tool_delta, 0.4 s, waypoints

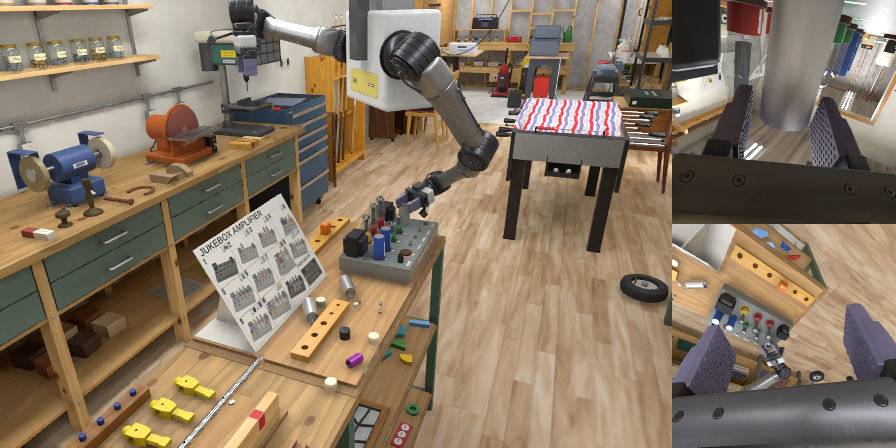R -285 180 1625, 0 100 0, -36 0 93, 94. L 232 659 1642, -78 25 -57, 59 0 -81, 50. Base. Camera 808, -1 41 91, 100 2 0

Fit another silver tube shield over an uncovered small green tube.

R500500501 L443513520487516496505 B501500500
